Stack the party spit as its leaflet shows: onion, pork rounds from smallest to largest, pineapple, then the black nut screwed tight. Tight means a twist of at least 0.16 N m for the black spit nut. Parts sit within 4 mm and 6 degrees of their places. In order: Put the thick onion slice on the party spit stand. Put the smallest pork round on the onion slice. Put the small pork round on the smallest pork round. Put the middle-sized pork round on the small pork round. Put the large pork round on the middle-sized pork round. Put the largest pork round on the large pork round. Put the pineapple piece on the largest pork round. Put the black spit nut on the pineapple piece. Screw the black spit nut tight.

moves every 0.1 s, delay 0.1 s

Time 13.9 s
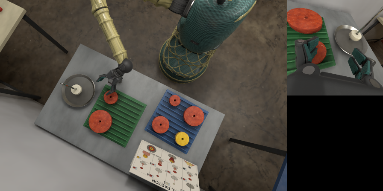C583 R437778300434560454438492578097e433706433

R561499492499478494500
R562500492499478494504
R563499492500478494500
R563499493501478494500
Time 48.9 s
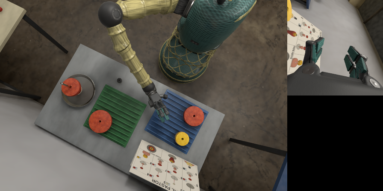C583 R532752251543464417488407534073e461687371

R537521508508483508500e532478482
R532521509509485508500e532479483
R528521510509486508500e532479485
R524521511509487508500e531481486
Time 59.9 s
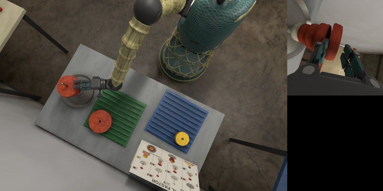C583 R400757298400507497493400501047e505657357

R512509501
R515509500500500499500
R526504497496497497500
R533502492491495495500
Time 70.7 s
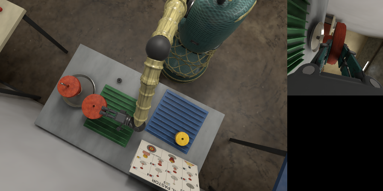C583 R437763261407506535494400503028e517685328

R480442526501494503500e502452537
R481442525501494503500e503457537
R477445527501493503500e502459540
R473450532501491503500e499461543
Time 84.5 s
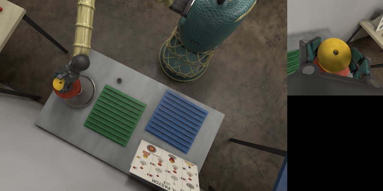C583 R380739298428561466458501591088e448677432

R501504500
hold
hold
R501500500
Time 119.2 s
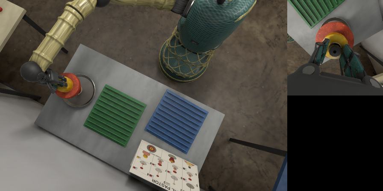C583 R381733298500600500405500470045e446689399

R502499500500450500500
R501500499500450500500
R501499500500449500500
R501499500500449500500
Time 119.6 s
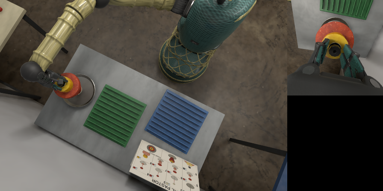C583 R382733298500600500452500412045e444692400

R501500500500449500500e499503500
R500500500500460500460
R501498499500480500460
R501499500500496500460
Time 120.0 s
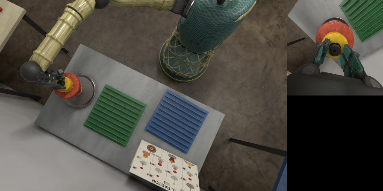C583 R382733298500600500515499401035e443694400

R501499499500501501490
R501499499500501501490
R501499499500500500490
hold
hold
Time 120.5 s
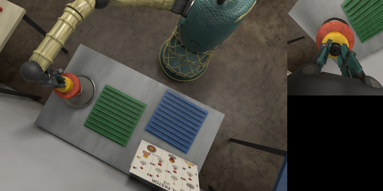C583 R381733298500600500516500401029e443694400

hold
R501500499500522500500e504493499
R501500500500545500500
R501500499500552500500
R501500499500552500500
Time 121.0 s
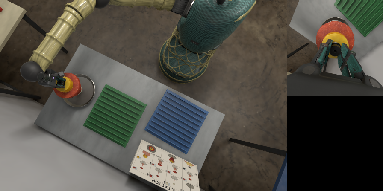C583 R381733298500600500483500402029e444692400

R501500499500553500500
R501500499500553500500
R501500499500553500500
R501500499500552500500
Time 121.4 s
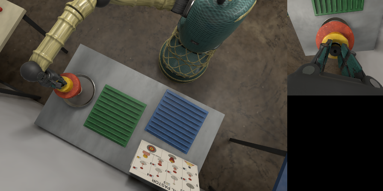C583 R381733298500600500418500443029e446689399

R501500499500552500500e507490497
R501500499500553500500
R501500499500552500500
R501500499500553500500
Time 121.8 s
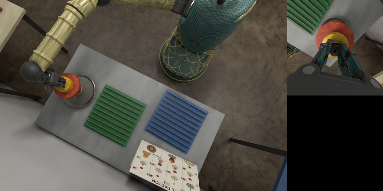C583 R382733298500600500402500519029e448686398

R501500499500552500500
R501500499500553500500
R501500499500552500500
R501500499500551500500e508490494
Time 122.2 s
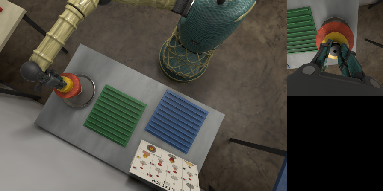C583 R382733298500600500445500584029e450683397

R501500499500552500500
R501500499501553500500
R501500500500553500500
R501501500500552500500
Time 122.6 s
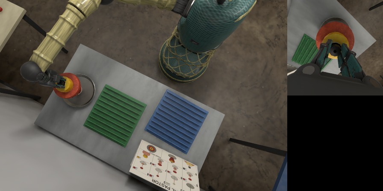C583 R382733298500600500521500598029e454679395

R501501500501553500500
R501501500501554500500e511491490
R501501500500552500500
R501500499501543500500e503499497
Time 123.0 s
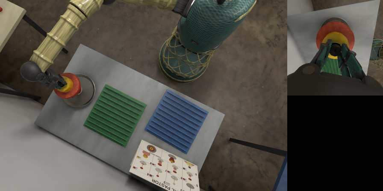C583 R382733298500600499585500553029e457675392

R501500500501531500490e495505502
R501500500500523500490
R501500500500518500490
R501500501500511499490
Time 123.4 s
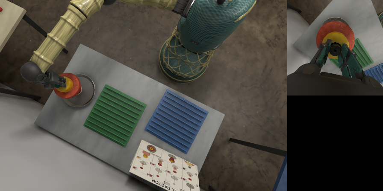C583 R382733297499600500600501507031e458675392

hold
hold
hold
hold
R502500502500510500500
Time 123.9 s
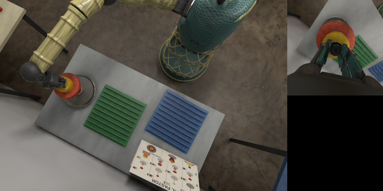C583 R381733297500600499600500498031e458675391

R502500502500519500500
R502500501501515500500
R501500500501505500490
R501499500500501500490
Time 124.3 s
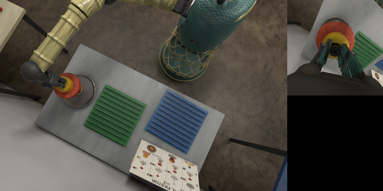C583 R382734298500600499598500480029e459674391

R501499500500500500490
hold
hold
R501499500500512500500
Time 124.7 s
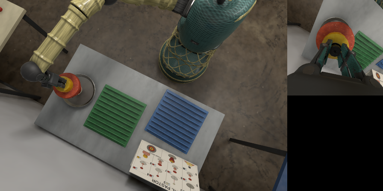C583 R382734298500600500598500479029e459674391

R501499500500522500500
R501499500500517500500
hold
hold
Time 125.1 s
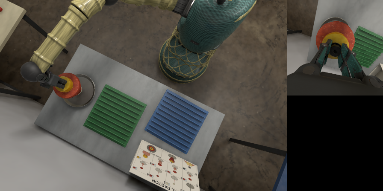C583 R382734298500600500592500461029e460673390

R501499500500501500516
hold
hold
hold
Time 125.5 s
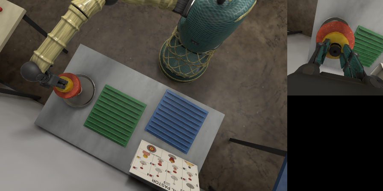C583 R382734298500600499592500460045e460673390

hold
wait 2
R501499500500481500500
R501499499500463500500
R500500500500458500500
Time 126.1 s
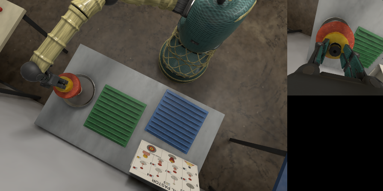C583 R382733298500600500596500471045e459674391

R500500500500458500500
R501499500500457500500
R502498499500457500500
R501499500500457500500
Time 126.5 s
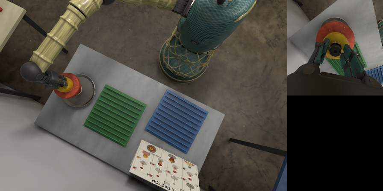C583 R382734298500600500594500534045e455677393

R500500500500460500460
R501500500500476500460
R501500500500493500460
hold
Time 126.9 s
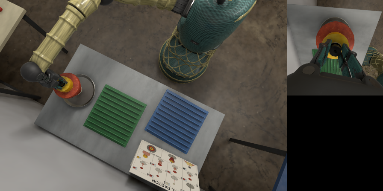C583 R382734298500600500563500577031e453680395

hold
hold
hold
R501499500500513500500
R501499500500523500500e506494497
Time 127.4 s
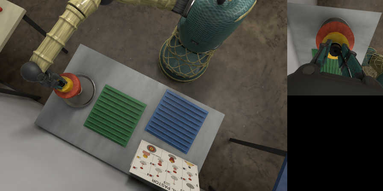C583 R382734298500600500565500576031e453680395

R501499500500519500500
hold
hold
R501499500500512500500
